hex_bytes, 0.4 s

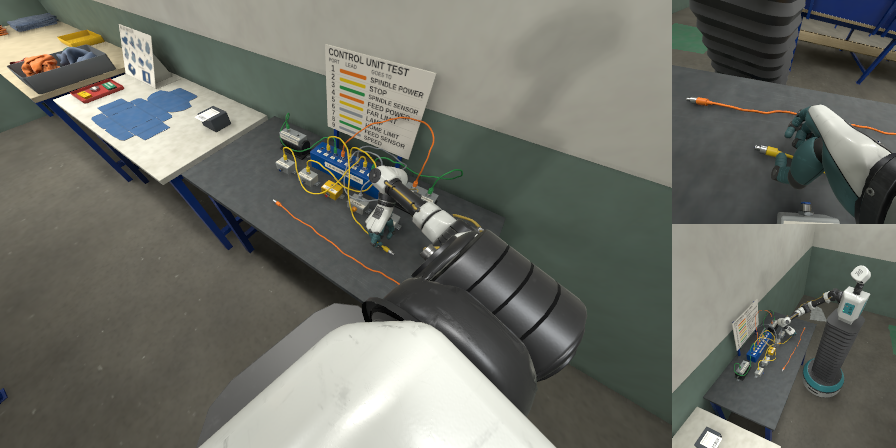R 172 689 398, 30 91 -29, -77 5 -64, 14, tips 17 26 107, 17 67 108, 6 43 75, -10 40 66, -22 39 59. Base. Head -39 55. Camera 730, 0 82 57, 100 0 0

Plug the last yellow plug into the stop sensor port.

7CB7FF863800800800D9B800800800800800800800800800800800800800800800800800800800800
